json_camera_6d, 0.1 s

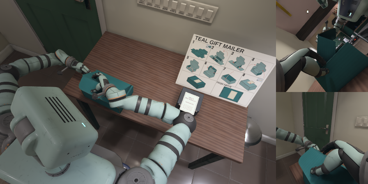R -218 -40 842, -73 16 66, 4 -96 28, 57, tips 13 4 105, 17 74 105, 3 74 105. L -272 -93 976, 68 60 43, -61 12 79, 13, tips 13 -26 105, 18 -51 105, 10 -53 106. Base. Camera 1686, 2 -49 -87
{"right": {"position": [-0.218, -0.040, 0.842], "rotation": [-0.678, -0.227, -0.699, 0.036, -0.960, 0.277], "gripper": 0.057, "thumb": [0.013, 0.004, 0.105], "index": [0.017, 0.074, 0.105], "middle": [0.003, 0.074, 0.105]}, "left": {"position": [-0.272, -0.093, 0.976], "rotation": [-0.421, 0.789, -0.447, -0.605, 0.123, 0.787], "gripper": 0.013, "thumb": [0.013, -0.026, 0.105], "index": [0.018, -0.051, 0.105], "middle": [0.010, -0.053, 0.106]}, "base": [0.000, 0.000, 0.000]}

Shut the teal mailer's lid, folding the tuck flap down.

{"right": {"position": [-0.219, -0.036, 0.849], "rotation": [-0.720, -0.129, -0.682, 0.022, -0.986, 0.163], "gripper": 0.057, "thumb": [0.013, 0.005, 0.105], "index": [0.018, 0.075, 0.106], "middle": [0.003, 0.074, 0.105]}, "left": {"position": [-0.275, -0.084, 0.985], "rotation": [-0.428, 0.784, -0.450, -0.620, 0.108, 0.778], "gripper": 0.000, "thumb": [0.013, -0.026, 0.105], "index": [0.018, -0.050, 0.104], "middle": [0.005, -0.033, 0.096]}, "base": [0.000, 0.000, 0.000]}
